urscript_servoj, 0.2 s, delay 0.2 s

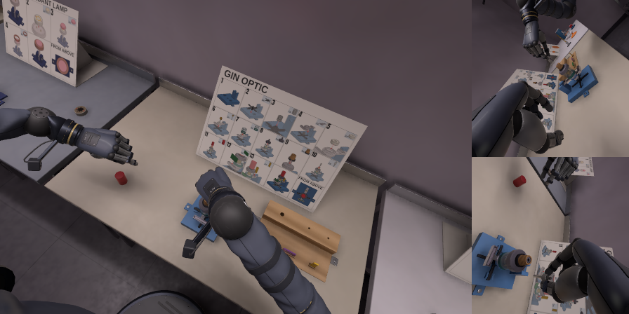R joints 48 17 -57 122 -147 85 172, 463 38 1075, 45 -12 -89, 26 97 0, 1, tips 15 35 125, 16 58 126, 6 43 69, -10 41 61, -21 40 55. L joints 89 95 -116 112 157 -39 -114, 410 325 1032, 38 -32 -87, -20 89 -41, 22, tips 15 -22 124, 15 -72 125, 7 -44 74, -10 -40 66, -22 -40 59. Torso joints 804. Camera 216 -89 1647, 53 22 -82, 53 -84 12
servoj([0.8348, 0.3024, -1.0023, 2.1237, -2.5705, 1.4910, 3.0040]) # right
rq_move(253) # right
set_thumb([0.015, 0.035, 0.125]) # right
set_index([0.016, 0.058, 0.126]) # right
set_middle([0.006, 0.043, 0.069]) # right
set_ring([-0.010, 0.041, 0.061]) # right
set_little([-0.021, 0.040, 0.055]) # right
servoj([1.5588, 1.6625, -2.0228, 1.9515, 2.7344, -0.6769, -1.9969]) # left
rq_move(197) # left
set_thumb([0.015, -0.022, 0.124]) # left
set_index([0.015, -0.072, 0.125]) # left
set_middle([0.007, -0.044, 0.074]) # left
set_ring([-0.010, -0.040, 0.066]) # left
set_little([-0.022, -0.040, 0.059]) # left
set_torso([0.804])

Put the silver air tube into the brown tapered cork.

servoj([0.7919, 0.1994, -1.0175, 2.0971, -2.6628, 1.5357, 2.9996]) # right
rq_move(255) # right
set_thumb([0.016, 0.041, 0.123]) # right
set_index([0.018, 0.050, 0.124]) # right
set_ring([-0.010, 0.040, 0.062]) # right
servoj([1.5587, 1.6622, -2.0224, 1.9523, 2.7339, -0.6763, -1.9956]) # left
set_thumb([0.015, -0.021, 0.124]) # left
set_middle([0.007, -0.044, 0.075]) # left
